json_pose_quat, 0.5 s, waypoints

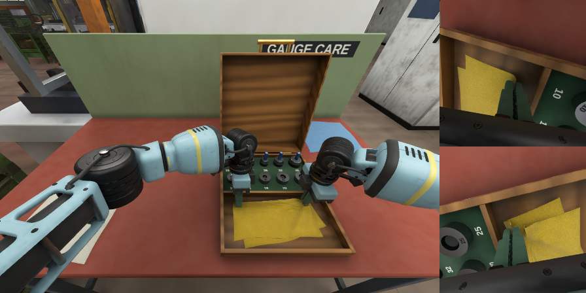R 464 -284 30, 1 -1 -100, -100 1 -1, 2. L 454 -60 30, -34 -1 -94, 94 0 -34, 3. Base. Head 0 41. Camera 175 0 518, 75 0 -66, 0 -100 0
{"right": {"position": [0.464, -0.284, 0.030], "rotation": [0.001, -0.705, 0.709, -0.006], "gripper": 0.002}, "left": {"position": [0.454, -0.060, 0.030], "rotation": [0.118, -0.694, -0.699, 0.126], "gripper": 0.003}, "base": [0.000, 0.000, 0.000], "head": [0.003, 0.721]}

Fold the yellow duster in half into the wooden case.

{"right": {"position": [0.466, -0.284, 0.030], "rotation": [0.017, -0.705, 0.709, -0.021]}, "left": {"gripper": 0.006}}
